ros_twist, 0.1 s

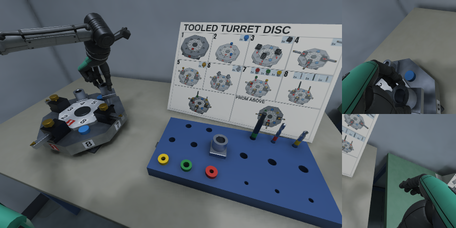R 373 -400 306, 0 1 -100, 90 -43 0, 96, tips 15 -12 123, 21 106 124, 4 106 125, -13 107 122, -28 104 102. L 546 428 126, 1 0 -100, -26 -97 -1, 34, tips 15 -20 124, 24 -68 125, 6 -69 125, -10 -42 56, -22 -41 51. Base. Head 17 32. Camera 152 27 388, 72 25 -64, 29 -96 -4

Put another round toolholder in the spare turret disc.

right_twist: {linear: {x: 0.000, y: 0.000, z: 0.000}, angular: {x: 0.00, y: 0.00, z: 0.00}}
right_gripper: {position: 0.096}
right_thumb: {thumb_x: 0.000, thumb_y: 0.000, thumb_z: 0.000}
right_index: {index_x: 0.000, index_y: 0.000, index_z: 0.000}
right_middle: {middle_x: 0.000, middle_y: 0.000, middle_z: 0.000}
right_ring: {ring_x: 0.000, ring_y: 0.000, ring_z: 0.000}
right_little: {little_x: 0.000, little_y: 0.000, little_z: 0.000}
left_twist: {linear: {x: -0.001, y: 0.001, z: -0.021}, angular: {x: 0.00, y: 0.00, z: 0.00}}
left_gripper: {position: 0.019}
left_thumb: {thumb_x: -0.014, thumb_y: -0.010, thumb_z: -0.009}
left_index: {index_x: 0.000, index_y: 0.000, index_z: 0.000}
left_middle: {middle_x: 0.002, middle_y: 0.004, middle_z: -0.010}
left_ring: {ring_x: 0.000, ring_y: 0.000, ring_z: 0.000}
left_little: {little_x: -0.005, little_y: -0.014, little_z: -0.013}
cmd_vel: {linear: {x: 0.000, y: 0.000}, angular: {z: 0.00}}
head: {pan: 0.00, tilt: 0.00}
